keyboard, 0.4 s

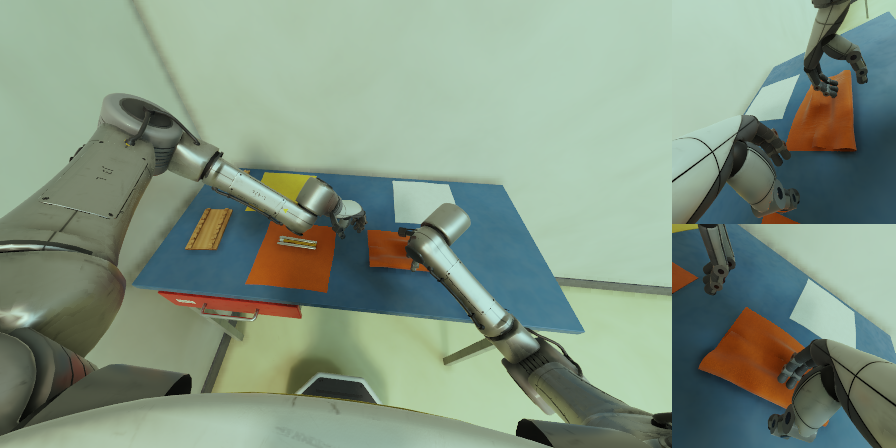R 238 611 359, -7 95 -30, 22 31 92, 45, tips 14 20 134, 25 81 136, 7 81 135, -11 82 131. L 48 585 452, -1 100 -1, -82 -1 -57, 41, tips 14 -22 134, 25 -80 136, 7 -79 136, -11 -80 132. Base. Head 6 50. Camera 796, 0 77 64, 100 0 0

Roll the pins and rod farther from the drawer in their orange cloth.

R> d10 f13 s11 i1 e5 l1 L> x1
